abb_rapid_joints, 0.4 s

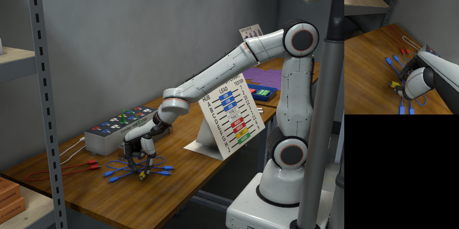R joints -30 -5 131 -42 30 45, 500 214 908, -3 0 -100, 100 8 -3, 12, tips 21 41 177, 25 88 178, 7 62 105, -14 57 93, -31 56 84. Torso joints 436. Base. Camera -219 1150 1560, 50 -79 -36, -84 -54 1
MoveAbsJ [-29.9,-4.8,130.7,-42.2,29.6,45.4], vmax, fine, tool0;
g_MoveTo 12.3;
Set_thumb [21.4,41.5,177.2];
Set_index [25.0,88.3,178.1];
Set_middle [6.9,61.9,105.5];
Set_ring [-13.8,57.0,93.5];
Set_little [-30.6,55.7,84.2];
Set_torso [435.9];
Set_base [0.0,0.0,0.0];

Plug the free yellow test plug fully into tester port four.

MoveAbsJ [-29.9,-4.8,130.7,-42.4,29.4,45.6], vmax, fine, tool0;
g_MoveTo 7.5;
Set_thumb [22.0,42.3,177.2];
Set_index [29.7,81.0,178.1];
Set_middle [6.8,61.8,105.7];
Set_ring [-13.8,57.1,93.3];
Set_little [-30.2,55.8,84.1];
Set_base [0.0,-0.1,0.0];
